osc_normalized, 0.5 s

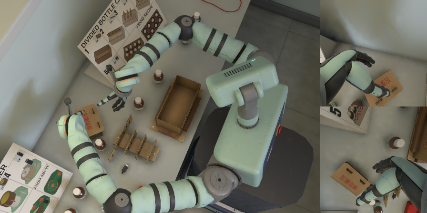R 582 97 140, 55 65 -52, -39 -35 -85, 77, tips 13 -5 105, 18 84 106, 4 84 106. L 673 192 162, 4 -66 -75, -68 -57 46, 69, tips 13 2 104, 18 -80 105, 3 -80 105. Base. Camera 215 419 1326, 14 -32 -94, -91 -41 0

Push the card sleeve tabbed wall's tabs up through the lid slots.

[0.000, -0.005, -0.001, 0.000, 0.000, 0.000, -0.92, 0.000, 0.000, 0.000, 0.000, 0.000, 0.000, 0.000, 0.000, 0.000, -0.004, 0.000, 0.004, 0.000, 0.000, 0.000, -0.73, 0.000, 0.000, 0.000, 0.000, 0.000, 0.000, 0.000, 0.000, 0.000, 0.000, 0.000, 0.000]
